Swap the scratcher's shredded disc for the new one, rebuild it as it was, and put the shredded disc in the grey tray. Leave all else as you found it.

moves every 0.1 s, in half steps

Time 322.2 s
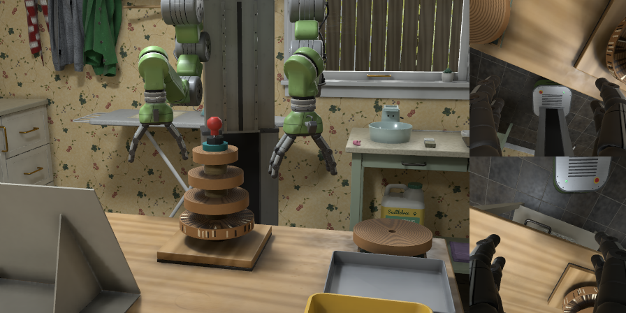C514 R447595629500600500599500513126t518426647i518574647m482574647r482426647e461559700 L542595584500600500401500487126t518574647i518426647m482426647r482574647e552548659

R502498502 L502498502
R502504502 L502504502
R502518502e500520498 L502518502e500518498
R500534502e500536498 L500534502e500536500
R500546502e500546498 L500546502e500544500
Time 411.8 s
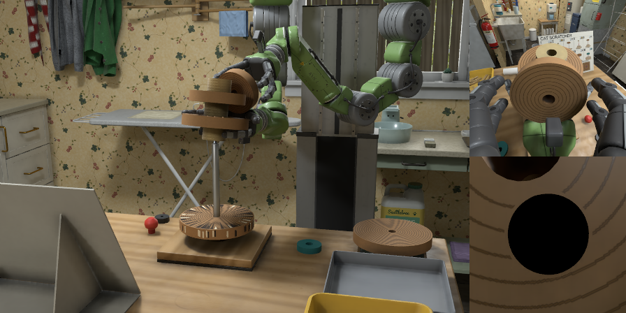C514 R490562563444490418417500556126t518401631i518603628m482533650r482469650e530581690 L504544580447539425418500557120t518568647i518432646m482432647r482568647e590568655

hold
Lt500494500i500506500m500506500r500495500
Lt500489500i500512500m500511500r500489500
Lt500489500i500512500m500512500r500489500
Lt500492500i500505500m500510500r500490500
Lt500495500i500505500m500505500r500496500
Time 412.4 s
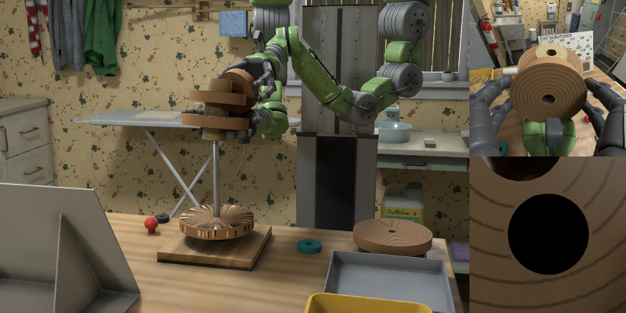C514 R490562563444490418417500556126t518401631i518603628m482533650r482469650e530581690 L504544580447539425418500557096t518556647i518444647m482445647r482556647e590568655

Lt500499500i500501500m500501500r500499500
Lt500498502i500516501m500516501r500485501
Lt500487501i500531498m500532498r500470498
Lt500477500i500539495m500541495r500459495
Lt500479500i500533496m500535496r500461496
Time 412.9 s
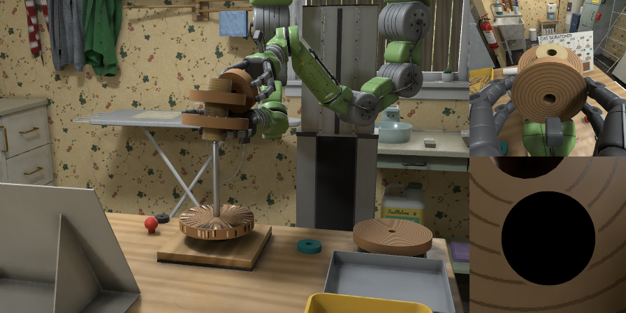C514 R490562563444490418417500556126t518401631i518603628m482533650r482469650e530581690 L504544580447539425418500557086t518554648i518452647m482450647r482554647e590568655

Lt500484500i500526497m500528497r500467497
Lt500489501i500519499m500522499r500474499
L504494503t500494501i500513500m500515500r500481500
L503484505t500498500i500507500m500509500r500487500
L503474505t500501500i500503500m500506500r500490501
L502466500t500501500i500502500m500505500r500492501
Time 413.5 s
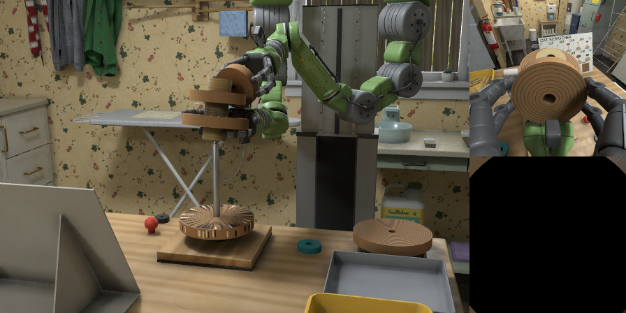C514 R490562563444490418417500556126t518401631i518603628m482533650r482469650e530581690 L504540580447539425418500557091t519556648i518450647m482448647r482555647e589566654

L500462498m500504500r500493501
L500458498t500498500i500505500m500507500r500489500
L500458498t500494500i500509500m500511500r500484500
L500460498t500492501i500514500m500516500r500480500
L500472500
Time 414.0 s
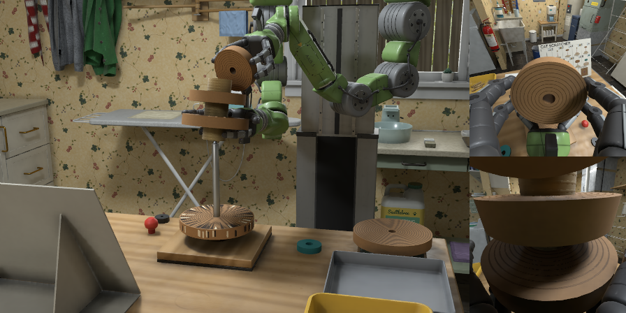C514 R490562563444490418417500556126t518401631i518603628m482533650r482469650e530581690 L503530579447539425418500557089t519555648i518450647m482448647r482554647e584560652

L502486500r500482501
Lt500495500i500512500m500514500r500483500
L504498503i500511500m500513500r500484500
Lt500496500i500510500
L512496504t500497501i500509501m500511501r500486501
L526492504502500498500t500498501i500507501m500510501r500488501
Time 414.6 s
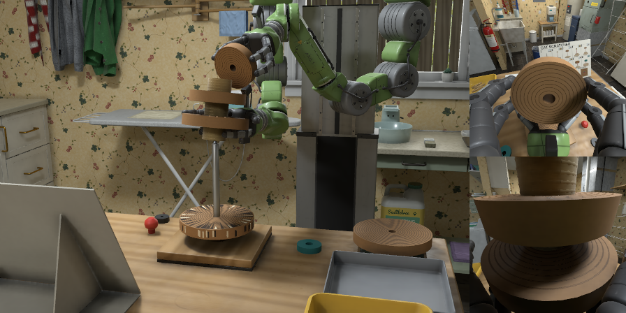C514 R490562563444490418417500556126t518401631i518603628m482533650r482469650e530581690 L503529579447539425418500557090t519555648i518450647m482448647r482554647e584560651

L542490505505500497500t500498500i500507500m500509500e509500493
L556488505509498495500t500496500i500510500m500512500r500485501e511498492
L566494505511498492500t500492500i500515499m500517499r500480500
L571506502516500490500i500514500m500516500
L575524498518500487500t499493501i500513500m500515500
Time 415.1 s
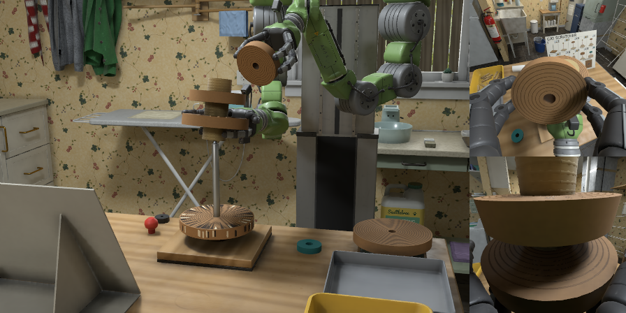C514 R490562563444490418417500556126t518401631i518603628m482533650r482469650e530581690 L518528580450549428418500557089t519555648i518450647m482449647r482554647e589559650

L578540497523498484500t499495500i500510500m500512500r500483500
L578550495525498482500t500497501i500508500m500510501r500485501
L578552493525500482500i500507500m500509500r500487501
L578556493527500482500t500498500i500506500m500509500r500488501
L574560494528500480500i500507500r500486501
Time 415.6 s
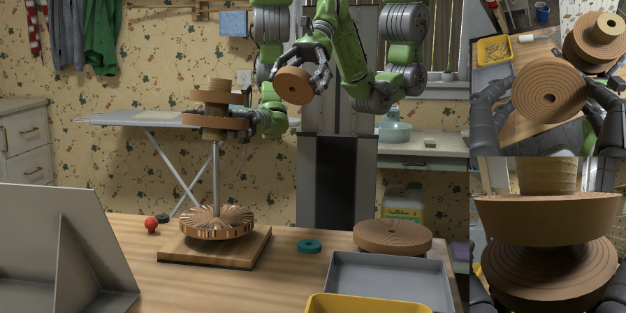C514 R491562563444490418417500556126t518401631i518603628m482533650r482469650e530581690 L537541579458568440418500557090t519556648i518450647m482449647r482554647e599559648

L564568494528500480500t500495500i500510500m500512500r500484500
L549576496528500480500
L533584497528500478500i500509500
L514590498528500480500t499497501m500511501r500485501
L502592500525500482500r500486501
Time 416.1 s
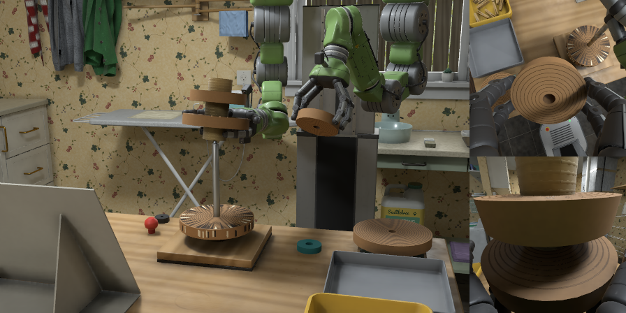C514 R491562563444490418417500556126t518401631i518603628m482533650r482469650e530581690 L551565577474589463418500557090t519555648i518450647m482449647r482554647e605558647

L498594502525502482500i500508500m500510500
L496592501525502482500t500495500i500510500m500513500r500483500
L496592501523502482500t500493500i500513500m500515500r500481500
L496590501523502484500
L496590501523502485500t500495500i500512500r500482500
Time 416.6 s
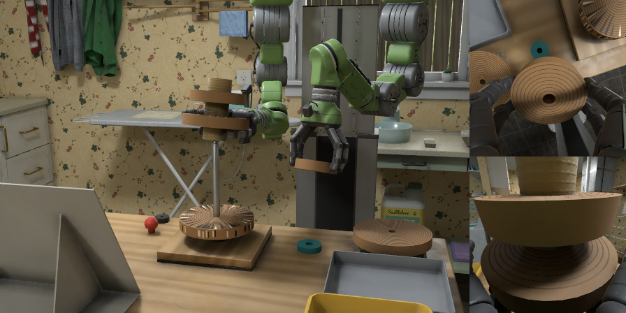C514 R491562563444490418417500556126t518401631i518603628m482533650r482469650e530581690 L550589578489598484419500559089t518555648i518450647m482449647r482554647e601559642

L496584501518502487500i500511500m500513500r500484500
L493576503516500490500t500497500i500510500m500512500r500485500
L493570503513500494500i500508500m500511500r500486500
L493566503509500495500t500498501i500507500m500510500r500487501
L493564503509500495500m500509500r500488501
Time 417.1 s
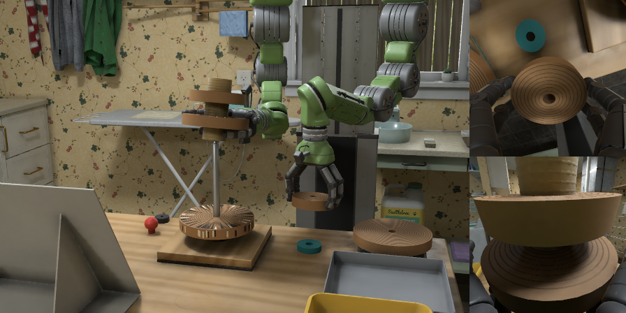C514 R491562563444490418417500556126t518401631i518603628m482533650r482469650e530581690 L548613578500600502419499559090t518555647i518450647m482449647r482554647e596562637

L493560503507502495500t500498500i500506500m500508500
L493552503505500497500t500496500i500508500m500510500r500485501
L496540501504500499500t500495500i500510500m500513500r500483500
L498530502
L502522502m500512500
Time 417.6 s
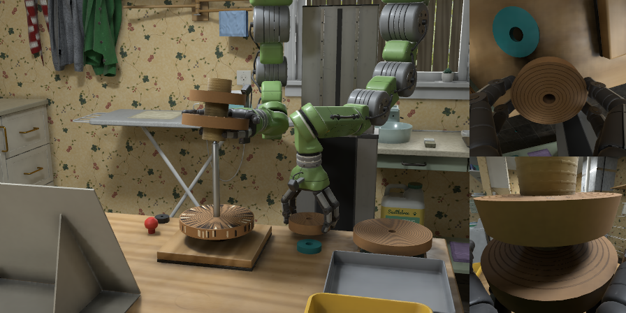C514 R490562563444490418417500556126t518401631i518603628m482533650r482469650e530581690 L546627578504600508420498560090t519555648i518450647m482449647r482554647e593564633

L502518502t500497501r500485501
L502518502i500509501m500511501r500486501
L502514500t500498500i500508500m500510500
Lt500497500i500509500m500511500
Lt500494500i500512500m500514500r500482500
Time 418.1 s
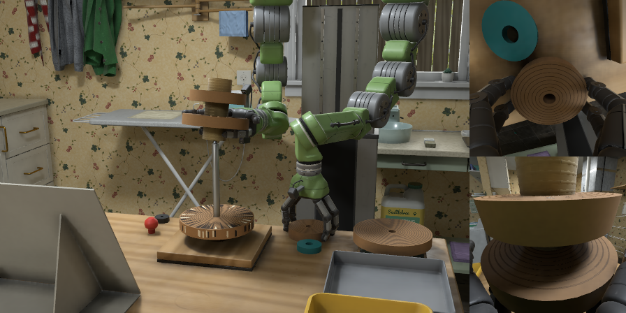C514 R491562563444490418417500556126t518401631i518603628m482533650r482469650e530581690 L546631578503600508420498560090t519556648i518450647m482449647r482555647e593565633

Li500511500m500513500
Lt499496500i500510500m500512500r500483500
Li501509500m501511500r501485501
Lt500498500i501507500m501510500r501486501
L500500502m501509500r501487501
Lt500498501i500506500m500508501
Lt500499501r501488501
hold
Lt500496500i501510500m501512500r501484500
Lt500497500i500509500m500511500r500486500
Lt500499500i500503500m500503500r500495500
Lt500501500i500499500m500499500r500501500
Lt500502500i500498500m500498500r500502500
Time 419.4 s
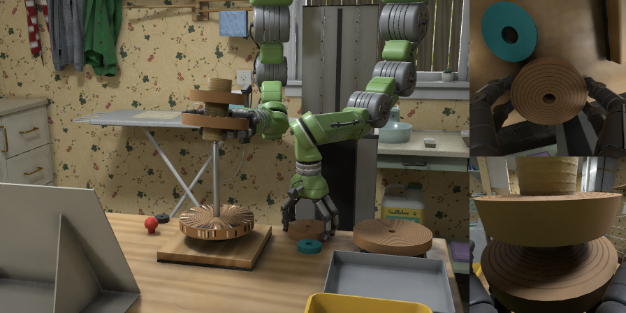C514 R491562563444490418417500556126t518401631i518603628m482533650r482469650e530581690 L546631578503600508420498560093t519557648i518448647m482447647r482556647e593565633

Lt500503500i500498500m500498500r500502500
Lt500503500i500498500m500498500r500502500
Lt500505500i500493500m500494500r500505500
Lt500506499i500490500m500491500r500508500
L502496502i500491500m500492500r500505500
L502484502t500502499
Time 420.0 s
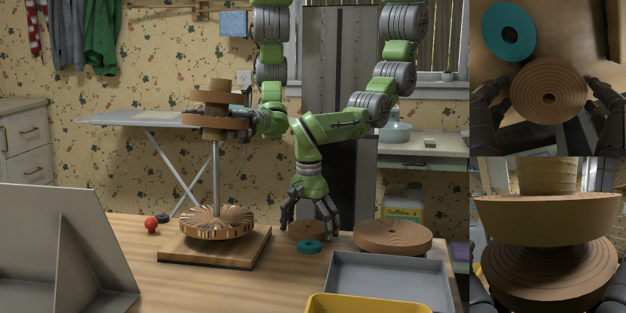C514 R491562563444490418417500556126t518401631i518603628m482533650r482469650e530581690 L546631579503600508420498560111t519564647i518437647m482437647r482563647e593565634

L502468502496500501500
L504456503493500503500
L504452503493500503500
L504460503r500501500
L502474502498500500500
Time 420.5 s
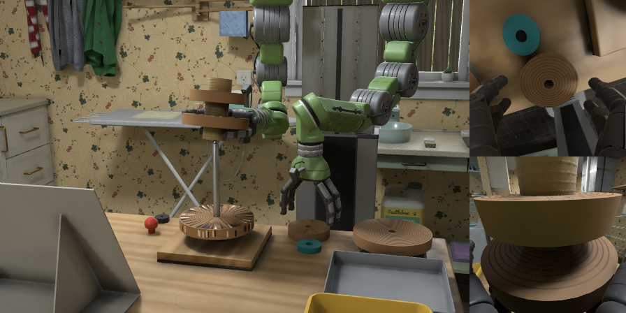C514 R491562563444490418417500556126t518401631i518603628m482533650r482469650e530581690 L546620579501600503420499560112t519564647i518436647m482436647r482564647e595564636

L502486502
hold
hold
hold
R502486502502500498500 L503494507495488507500t500497500i500501500m500502500r500498500
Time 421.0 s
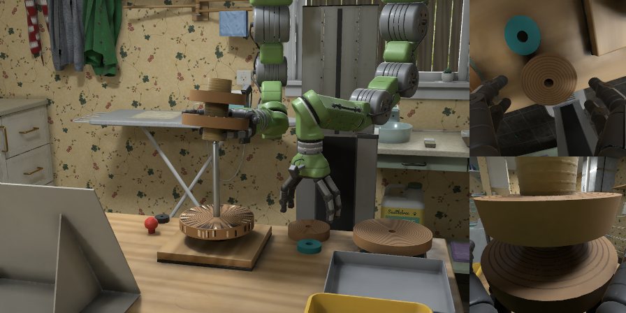C514 R490562563444491418417500556126t518401631i518603628m482533650r482469650e530581690 L546619579501600502419499559112t519564647i518436647m482437647r482564647e595564636

R504474503 L506490511490478514500t500491500i500507500m500507500r500492500
R503464505502500498500 L508488513487474516500t500488500i500511500m500511500r500488500
R504462503503500496500 L508488515487472518500i500511500m500511500r500488500
R500464502505502497500 L506490515487472518500t500494500i500511500m500511500r500488500
R493468503 L506490513487472518500t500496500i500511500m500511500r500488500
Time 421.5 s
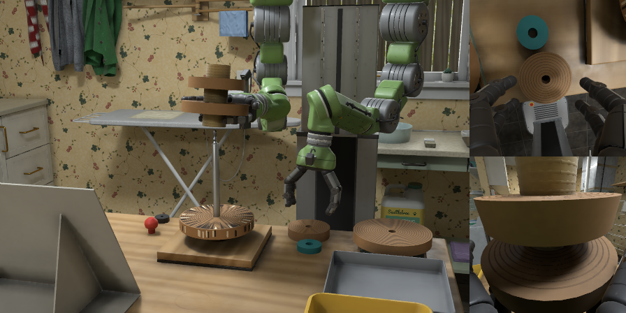C514 R490553563443495418418500557126t518401631i518603628m482533650r482469650e530577689 L547616582486598488407491536084t519551647i518451647m482451647r482548647e603572646

R475478504502506498500 L506490513487472518500t500495500i500511500m500511500r500488500
R452490506500510500500 L506490515487472518500t500494500i500511500m500511500r500488500
R436496510500512500500 L504490515487472518500t500492500i500511500m500512500r500488500
R427498512500516500500 L502490514489472518500t500491500i500512500m500512500r500488500
R425496514500516500500 L499490516489474520500t500491500i500512500m500512500r500490500
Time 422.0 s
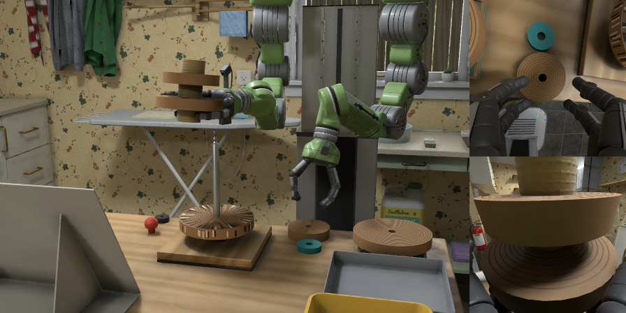C514 R476551564436496423423500564126t518401631i518603628m482533650r482469650e528576686 L548613584475593473403479514059t519541647i518466647m482467647r482532647e612579657

R424498516500516500500 L499492516489476520500t500489500i500506500m500506500r500495500
R424498520500516500500 L498494514490474523500t500488500i500505500m500505500r500496500
R423498522500516500500 L493494515490476525500t500498500i500506499m500505499r500495499
R425498524500516500500 L491494515490478525500t500491497i500518495m500517495r500483495
R425498526500516500500 L490498514491478527500t500496500i500501500m500500499r500501500
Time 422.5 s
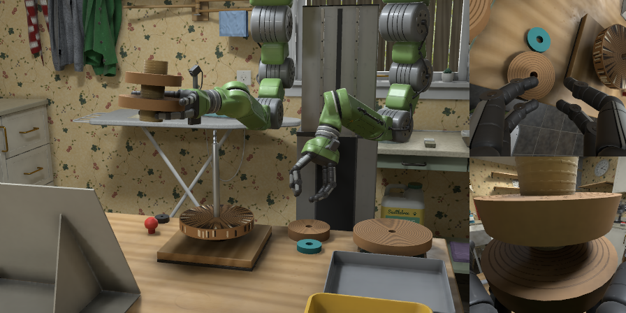C514 R452552570424496435435500576126t518401631i518603628m482533650r482469650e525575682 L545611588463582456410456494028t519526645i518483645m482483645r482517644e620583667

R426496528500516500500 L487498516493478529500t500491498i500507498m500507498r500493498
R428496531500516500500 L485498516491480529500t500500501i500492502m500492502r500508502
R430496533500516500500 L481500515491482529500
R431496535500516500500 L482500513493482531500
R433498540500516500500 L481502515495482532500
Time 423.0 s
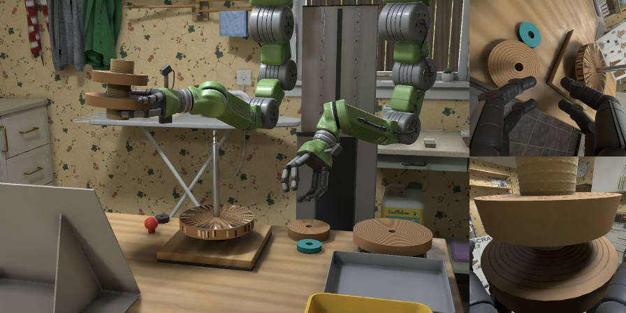C514 R431551579416496446446500584126t518401631i518603628m482533650r482469650e520574678 L540611591452567443428433482033t519525646i518476647m482476646r482524646e627586674

R436498544500516500500 L479500515493482531500
R442498547500516500500 L479500515493482531500
R450496546500514500500 L479502515493482531500
R456496543500512500500 L478502513493482531500
R463496541500512500500 L476502512493482531500
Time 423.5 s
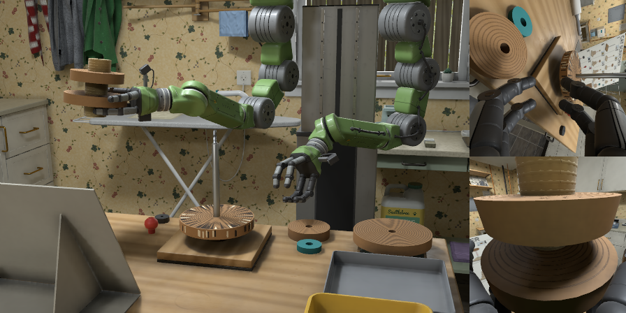C514 R416551591410496458458500591126t518401631i518603628m482533650r482469650e517573678 L533611594447548430454414477033t519525646i518475647m482475646r482525646e632588677

R470496536500510500500 L470504509493482531500
R477498529500508500500 L464506506493482531500
R482498521500506502500 L457508501495484532500
R487498516500504502500 L448512495495486528500
L441514486497490520500
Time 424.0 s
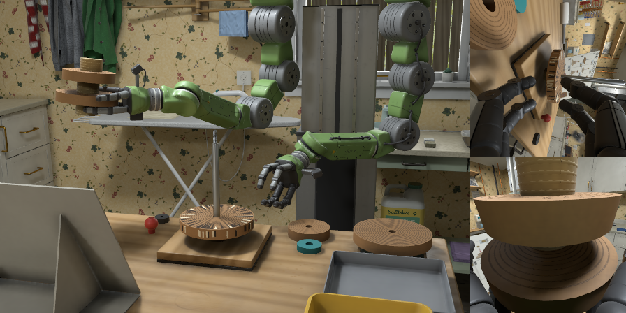C514 R410552597407495463463500593126t518401631i518603628m482533650r482469650e515574679 L520613593448529420482404477033t519525646i518475647m482475646r482525646e626591673

R501496504 L443514478498494512500
L444516472
L448516473
R504496503 L459512477
L472508485
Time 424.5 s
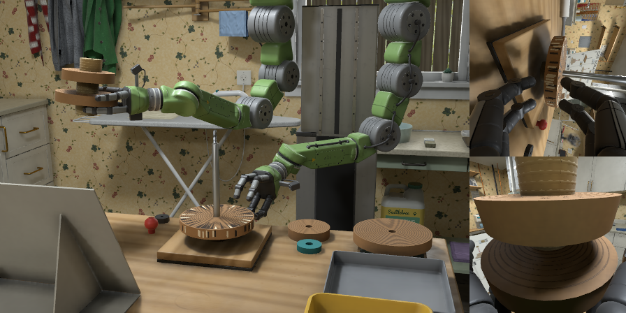C514 R409552597407495463463500593126t518401631i518603628m482533650r482469650e515574679 L506618586448527419486404478033t519525646i518475647m482475646r482525646e610590667

L487502494
hold
hold
hold
hold
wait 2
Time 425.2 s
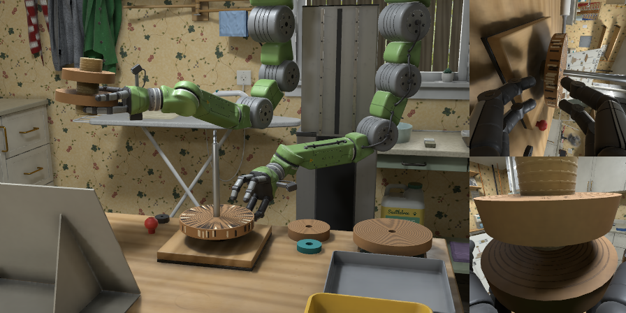C514 R410552597407495463463500593126t518401631i518603628m482533650r482469650e515574679 L505618586448527419486404477033t519525646i518475647m482475646r482525646e608589666

R504496501
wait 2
R504496503
hold
L499498496
L492498485
L486498475
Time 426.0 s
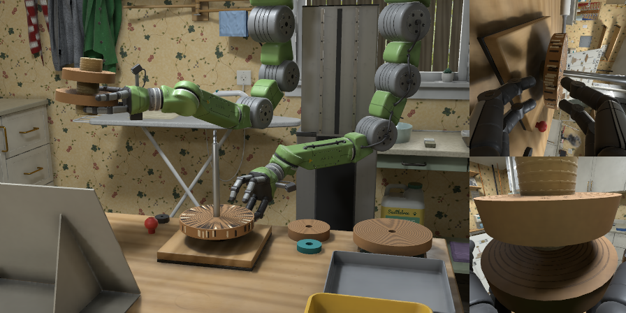C514 R410551597407495463463500593126t518401631i518603628m482533650r482469650e515574679 L504618584448527419486404477033t519525646i518475647m482475646r482525646e606589665

L483496469
L486498471500500498500
L489496478
L494496485
hold
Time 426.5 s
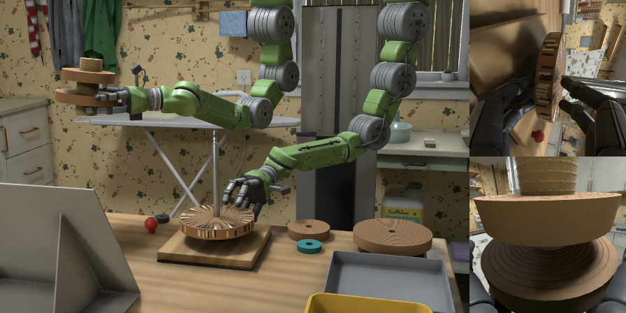C514 R410552597407495463463500593126t518401631i518603628m482533650r482469650e515574679 L500618577448527419485404477033t519525646i518475647m482475646r482525646e601587661

hold
L502498502
hold
Lt500496500i500505500m500504500r500496500
hold
Lt500496500i500505500m500504500r500496500
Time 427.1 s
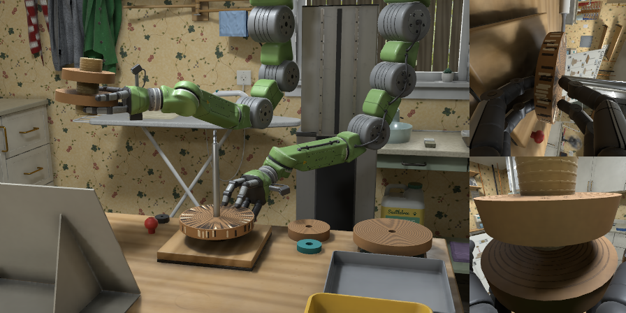C514 R410552597407495463463500593126t518401631i518603628m482533650r482469650e515574679 L499618577448528419485404477026t519521646i518479647m482478646r482522646e600587661

Lt500496500i500505500m500504500r500496500
Lt500496500i500505500m500504500r500496500
Lt500501500i500501499m500504500r500496500
R504496503 Lt500496498i500507497m500506498r500494498
Lt500486494i500521491m500519492r500481492
Lt500477490i500532484m500530485r500469484
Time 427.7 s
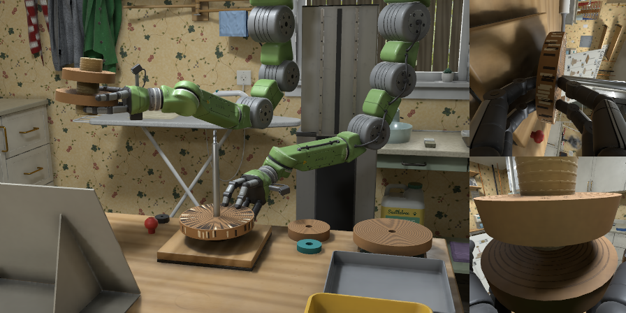C514 R410551597407495463463500593126t518401631i518603628m482533650r482469650e515574679 L499618577448527419485404477019t519518646i518483646m482482646r482518646e600587661

Lt500476489i500534482m500533483r500467482
L504498503495498503500
L504498503486498510500
L504492503480500513500m500531484
L502480502477500515500i500532483m500530484
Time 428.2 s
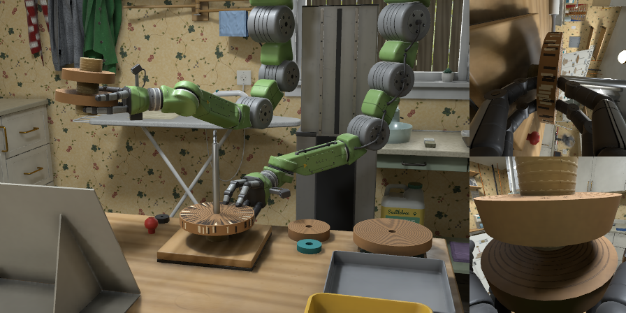C514 R410552597407495463463500593126t518401631i518603628m482533650r482469650e515574679 L499616577447515416492401488018t519518646i518484645m482484645r482518645e600587661

L502470502484500512500
L502460502
L504442503498500502500
L504422503498500502500
L504408503
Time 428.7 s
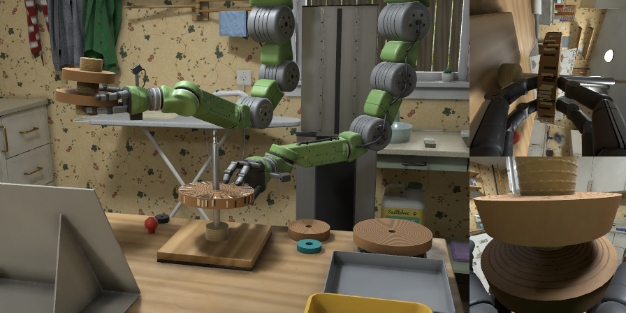C514 R410551597407495463463500593126t518401631i518603628m482533650r482469650e515574679 L499601577447508416496400493018t519518646i518484645m482484645r482518646e602588662

L502404502
L502404502
L504404503
L504402501
L504404501
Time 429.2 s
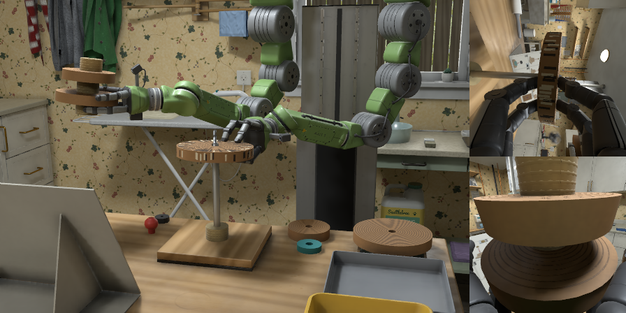C514 R410551597407495463463500593126t518401631i518603628m482533650r482469650e515574679 L499575577447508416496400493018t519518646i518484645m482484645r482518646e602585662

L504410503
L502416502
L502430500
L504450501
L504472501
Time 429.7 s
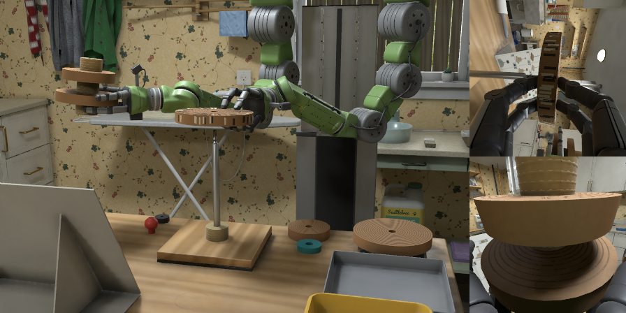C514 R410551597407495463463500593126t518401631i518603628m482533650r482469650e515574679 L499557577447508416496400493018t519518646i518484645m482484645r482518646e598581660

L504488503
L504494503i500531484m500529485r500467482
hold
hold
hold
L518500487502494500500
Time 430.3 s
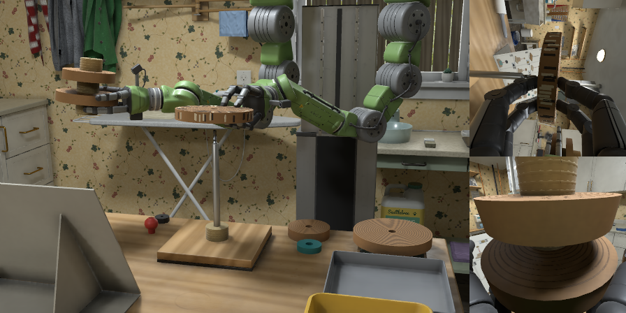C514 R410551597407495463463500593126t518401631i518603628m482533650r482469650e515574679 L499557577447508416496400493018t519518646i518484645m482484645r482518646e597581660

L537500472504486499500
L558500453509478497500
L573502437513472496500
L580506430513468494500
L585510427513466494500
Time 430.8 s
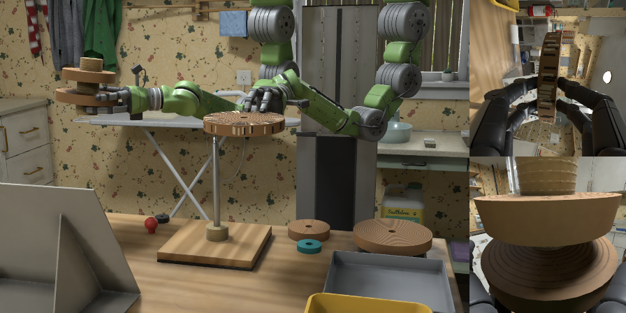C514 R410551597407495463463500593126t518401631i518603628m482533650r482469650e515574679 L515558562466517408495402483018t519518646i518484645m482484645r482518646e597579656

L587520425515466496500
L588528423514466498500
L587540425512466498500
L585550429512470498500
L580560432512472498500
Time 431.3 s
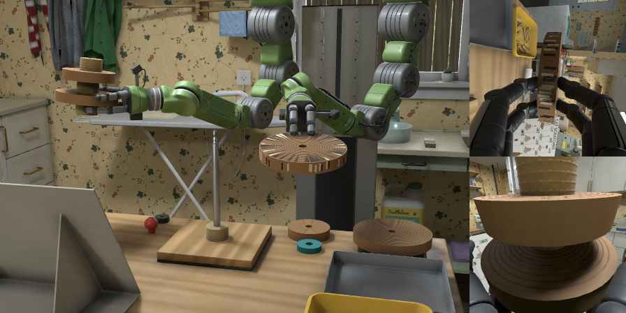C514 R410551597407495463463500593126t518401631i518603628m482533650r482469650e515574679 L539568541495530405500405470018t519518646i518484645m482484645r482518646e597577648

L576566435512474500500t500476488i500530485m500529486r500466482
L573572437510476502500
L573574437510478502500
L573576439510478500500
L571574441510478500500
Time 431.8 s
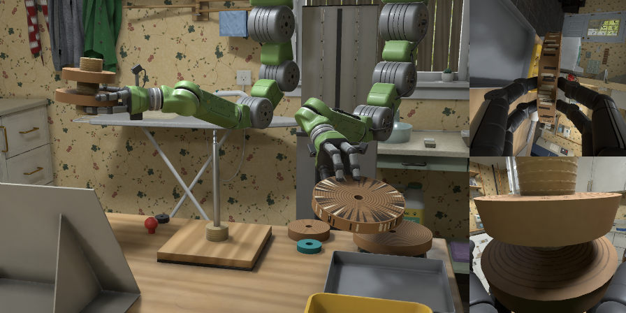C514 R410551597407495463463500593126t518401631i518603628m482533650r482469650e515574679 L559588523516540410508408461018t519518646i518484645m482484645r482518646e598576639

L563566448508482501500
L554554456508484501500
L540540468506488501500
L526522480502494500500
L513510492502496500500
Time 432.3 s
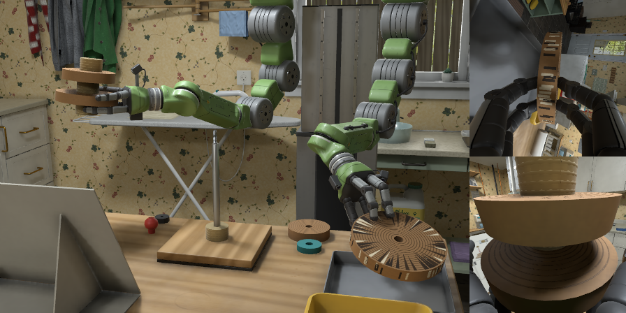C514 R410551597407495463463500593126t518401631i518603628m482533650r482469650e515574679 L572602511528545415514411457018t519518646i518484645m482484645r482518646e597572630

L506502501
hold
hold
L502514500
L502530500502502502500
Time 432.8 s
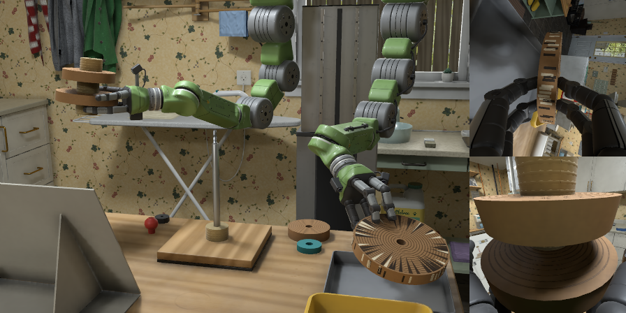C514 R410551597407495463463500593126t518401631i518603628m482533650r482469650e515574679 L572604511528546416514411456018t519518646i518484645m482484645r482518646e597571629

L500540500
L500544500502502500500
L500538500502502500500
L504532503
L504524503
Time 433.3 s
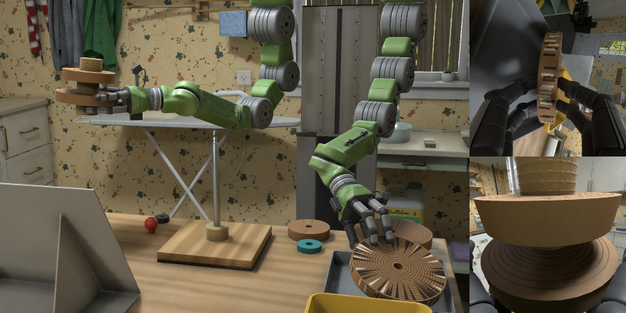C514 R410551597407495463463500593126t518401631i518603628m482533650r482469650e515574679 L572615511527548417515412454018t519518646i518484645m482484645r482518646e596571627

L504520503
L504510503
L502502502
hold
hold
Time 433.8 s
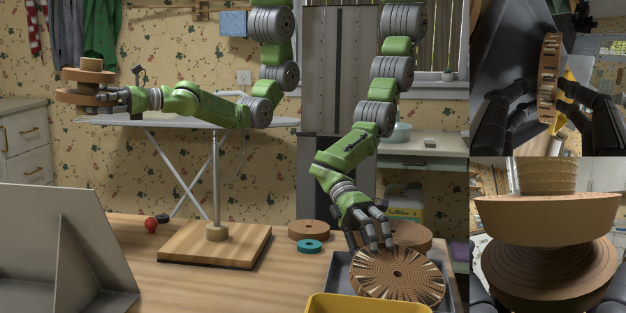C514 R410551597407495463463500593126t518401631i518603628m482533650r482469650e515574679 L572618511527548417515412454018t519518646i518484645m482484645r482518646e596571627

hold
hold
L504496503i500530486m500528486r500466481
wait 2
L506498499512500504500t500481492i500523491m500522491r500473487
L507500495523500508500t500493498i500508498m500508498r500490497
L505502495529500511500t500501500i500501500m500501500r500501500
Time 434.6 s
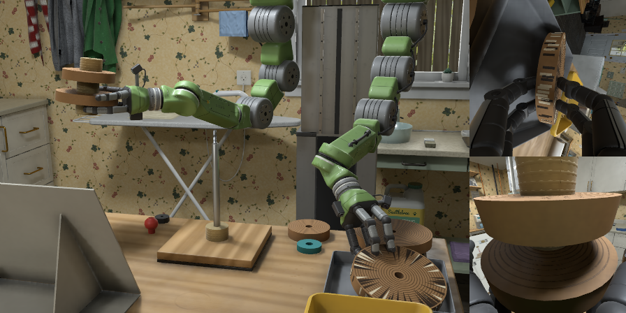C514 R410551597407495463463500593126t518401631i518603628m482533650r482469650e515574679 L572618510525556421517417447019t519518646i518483646m482483646r482518646e596569625

L505506497529500509500t500502500i500500499m500500499
L505506495527500509500t500502500i500500499m500500499r500502500
L505506495525500508500t500502500i500500499m500500499r500502500
L505506493523500508500t500506500i500496499m500496499r500505500
L506506491523500508500t500513501i500488499m500489500r500512501
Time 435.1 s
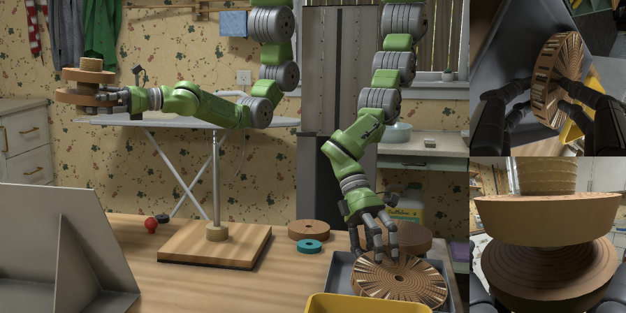C514 R410551597407495463463500593126t518401631i518603628m482533650r482469650e515574679 L573622508520576438523435428032t519524646i518477647m482477646r482524646e596560616

L505504493519500507500t500520500i500481498m500481499r500519500
L507502497513500506500t500519500i500479499m500479500r500521500
L506504501512500504500t500516500i500482500m500482500r500518500
L504504503510500504500i500490501
L501502506510500504500t500504500r500505500
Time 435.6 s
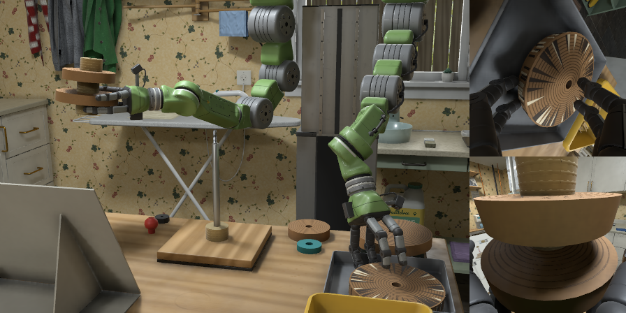C514 R410551597407495463463500593126t518401631i518603628m482533650r482469650e515574679 L573624508517584448526445420081t519549646i518452646m482452646r482549646e595551608

L503502509508500503500r500501500
L503500509506500503500
L502502511506500501500
L500500510506500501500
L500500510506500503500
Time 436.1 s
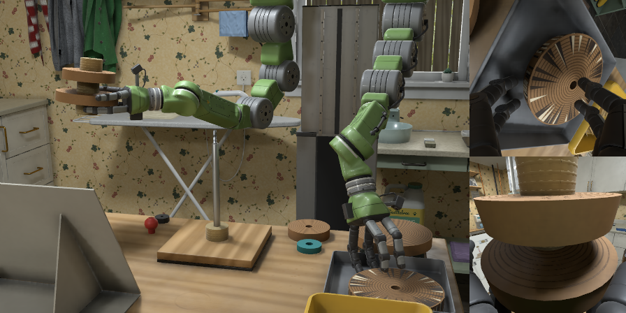C514 R410551597407495463463500593126t518401631i518603628m482533650r482469650e515574679 L572625509515587453527451417082t519549646i518451647m482451646r482549646e594548606

L502498511504500503500
L502494511504500501500
L503478509
L503458505
L509442506502502502500
